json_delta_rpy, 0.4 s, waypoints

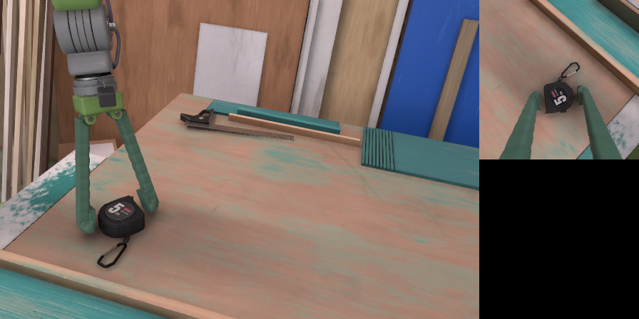R 458 -313 31, 3 -27 -96, -99 -12 0, 96. Camera 320 -922 518, 46 73 -51, 87 -49 9

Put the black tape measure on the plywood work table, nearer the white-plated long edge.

{"arm": {"position": {"x": 0.2, "y": -0.4, "z": 12.0}, "rotation": {"roll": -0.3, "pitch": -0.2, "yaw": -0.1}, "grip": 0.97}}
